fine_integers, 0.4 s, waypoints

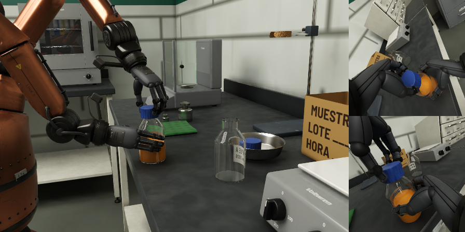R 563 191 64, 19 91 -35, 98 -21 0, 63, tips 12 3 105, 17 77 106, 3 79 105, -11 77 102. L 564 189 138, 1 2 -100, -98 18 0, 38, tips 12 -13 104, 17 -64 105, 4 -65 105, -10 -58 102. Camera 1016 -453 310, -49 84 -24, 87 50 -3
56341,19064,6442,-16534,-13326,-11373,6262,1210,286,10468,1730,7722,10562,327,7895,10520,-1060,7663,10183,56441,18930,13829,-20005,24020,160,3839,1238,-1307,10442,1702,-6361,10514,367,-6453,10489,-1045,-5754,10193

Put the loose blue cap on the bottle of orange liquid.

56394,19165,6428,-16511,-13324,-11362,4758,1424,4515,9483,1673,5349,10449,318,6676,10438,-1012,6960,10198,56117,18956,13387,-12763,28710,144,2367,1413,-4308,9643,1686,-4764,10139,446,-5329,10197,-1062,-5650,10229
